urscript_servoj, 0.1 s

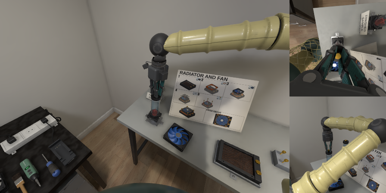R joints 126 33 69 115 -63 -79 -145, 612 -35 225, 0 0 -100, 62 -78 0, 16. Torso joints 579. Base. Camera 135 4 588, 77 4 -64, 5 -100 0
servoj([2.1966, 0.5834, 1.2082, 2.0032, -1.0932, -1.3784, -2.5330])
rq_move(219)
set_torso([0.579])
set_base([0.000, 0.000, 0.0000])

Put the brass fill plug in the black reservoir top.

servoj([2.1924, 0.5839, 1.2050, 2.0039, -1.0949, -1.3751, -2.5336])
rq_move(255)
